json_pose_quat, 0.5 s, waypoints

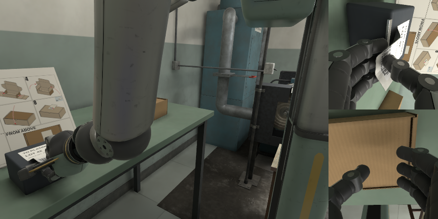R 585 -222 168, 0 -1 -100, -14 -99 1, 35, tips 0 -27 144, 23 25 146, 0 25 146, -23 25 146. L 491 420 79, 85 -23 -47, 46 -11 88, 0, tips 0 8 144, 23 -4 145, 0 -8 146, -23 -2 145. Base. Camera 75 722 336, 37 -89 -28, -92 -39 2
{"right": {"position": [0.585, -0.222, 0.168], "rotation": [0.003, 0.997, -0.072, -0.001], "gripper": 0.035, "thumb": [0.000, -0.027, 0.144], "index": [0.023, 0.025, 0.146], "middle": [0.000, 0.025, 0.146], "ring": [-0.023, 0.025, 0.146]}, "left": {"position": [0.491, 0.420, 0.079], "rotation": [0.409, 0.679, 0.525, 0.309], "gripper": 0.000, "thumb": [0.000, 0.008, 0.144], "index": [0.023, -0.004, 0.145], "middle": [0.000, -0.008, 0.146], "ring": [-0.023, -0.002, 0.145]}, "base": [0.000, 0.000, 0.000]}

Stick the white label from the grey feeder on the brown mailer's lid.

{"right": {"index": [0.023, 0.026, 0.147], "middle": [0.000, 0.026, 0.147], "ring": [-0.023, 0.026, 0.147]}, "left": {"position": [0.486, 0.422, 0.084], "rotation": [0.410, 0.682, 0.522, 0.307], "thumb": [0.000, 0.003, 0.141], "index": [0.023, -0.003, 0.144], "middle": [0.000, -0.002, 0.144], "ring": [-0.023, 0.000, 0.145]}}
